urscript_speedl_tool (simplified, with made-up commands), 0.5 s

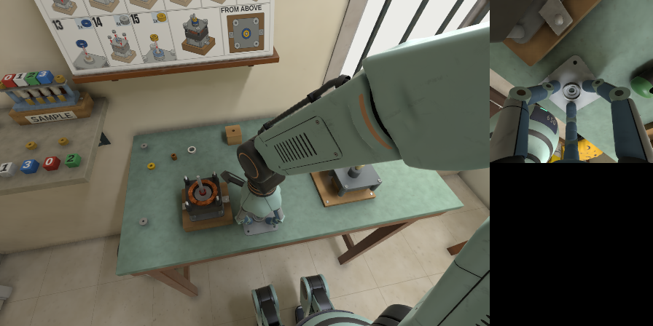R 36 552 233, 1 100 -1, 86 0 51, 40, tips 0 -28 146, 24 14 147, -24 14 147. Base. Camera 571, 0 81 59, 100 0 0

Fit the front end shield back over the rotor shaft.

speedl(in_tool([0.000, 0.000, 0.001, 0.00, 0.00, 0.00]), a=5)
rq_move(214)
set_thumb([0.000, 0.020, 0.000])
set_index([-0.015, -0.008, 0.000])
set_middle([0.017, -0.009, 0.000])
set_base([0.000, 0.000, 0.000])
